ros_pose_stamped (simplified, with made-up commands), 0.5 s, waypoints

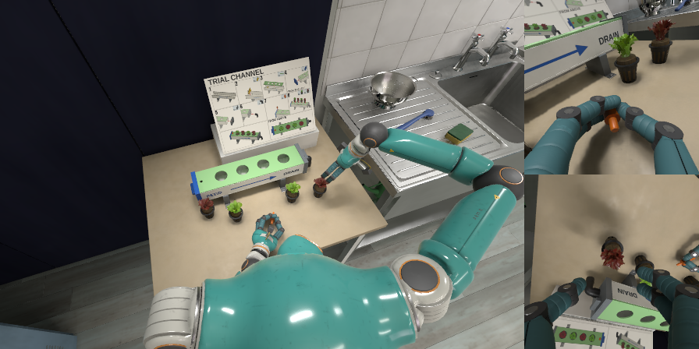R 468 -202 182, 21 25 -95, -71 70 3, 64, tips 0 -41 145, 12 40 147, -12 40 147. L 366 20 41, 89 -34 -32, -43 -86 -27, 3, tips 0 14 145, 12 3 143, -12 -15 147. Base. Camera -73 67 933, 59 -2 -81, -6 -100 -2
right_pose: {position: {x: 0.4680, y: -0.2024, z: 0.1817}, orientation: {x: -0.376, y: 0.912, z: 0.077, w: 0.145}}
right_gripper: {position: 0.0640}
right_thumb: {thumb_x: 0.0000, thumb_y: -0.0411, thumb_z: 0.1455}
right_index: {index_x: 0.0115, index_y: 0.0399, index_z: 0.1468}
right_middle: {middle_x: -0.0115, middle_y: 0.0400, middle_z: 0.1468}
left_pose: {position: {x: 0.3659, y: 0.0196, z: 0.0413}, orientation: {x: 0.768, y: -0.263, z: 0.584, w: 0.021}}
left_gripper: {position: 0.0025}
left_thumb: {thumb_x: 0.0000, thumb_y: 0.0137, thumb_z: 0.1451}
left_index: {index_x: 0.0115, index_y: 0.0029, index_z: 0.1426}
left_middle: {middle_x: -0.0115, middle_y: -0.0147, middle_z: 0.1467}
base: {forward: 0.0000, left: 0.0000, turn_left: 0.000}

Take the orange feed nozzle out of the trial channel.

right_pose: {position: {x: 0.4681, y: -0.2022, z: 0.1818}, orientation: {x: -0.376, y: 0.912, z: 0.077, w: 0.145}}
right_gripper: {position: 0.0642}
right_thumb: {thumb_x: 0.0000, thumb_y: -0.0414, thumb_z: 0.1455}
right_index: {index_x: 0.0115, index_y: 0.0402, index_z: 0.1469}
right_middle: {middle_x: -0.0115, middle_y: 0.0404, middle_z: 0.1468}
left_pose: {position: {x: 0.3648, y: 0.0238, z: 0.0300}, orientation: {x: 0.767, y: -0.275, z: 0.580, w: 0.019}}
left_gripper: {position: 0.0000}
left_thumb: {thumb_x: 0.0000, thumb_y: 0.0052, thumb_z: 0.1416}
left_index: {index_x: 0.0115, index_y: 0.0033, index_z: 0.1427}
left_middle: {middle_x: -0.0115, middle_y: 0.0012, middle_z: 0.1398}
base: {forward: 0.0000, left: -0.0001, turn_left: 0.000}
